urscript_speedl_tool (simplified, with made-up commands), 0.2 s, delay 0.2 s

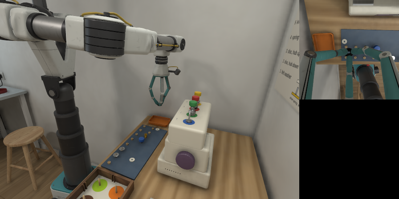R 54 316 758, -1 100 0, -81 -1 -59, 9, tips 0 -10 198, 10 6 199, -10 6 199. Base. Camera 500, 0 36 93, 100 -1 0

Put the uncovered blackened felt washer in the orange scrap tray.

speedl(in_tool([-0.164, -0.116, 0.108, 0.00, 0.00, 0.00]), a=5)
rq_move(255)
set_thumb([0.000, 0.000, 0.000])
set_index([0.000, 0.000, 0.000])
set_middle([0.000, 0.000, 0.000])
set_base([0.000, 0.000, 0.00])
